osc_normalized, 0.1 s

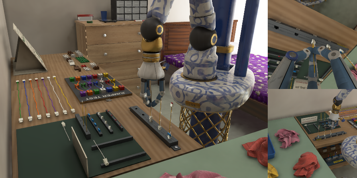R 389 -64 85, 5 5 -100, 63 77 7, 0, tips 0 -5 147, 7 5 146, -6 4 146. Camera 1073 298 430, -79 -50 -36, -54 84 1

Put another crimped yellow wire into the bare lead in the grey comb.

[-0.002, -0.003, 0.000, 0.009, -0.004, 0.007, 1.00, 0.000, 0.000, 0.000, 0.000, 0.000, 0.000, 0.000, 0.000, 0.000]
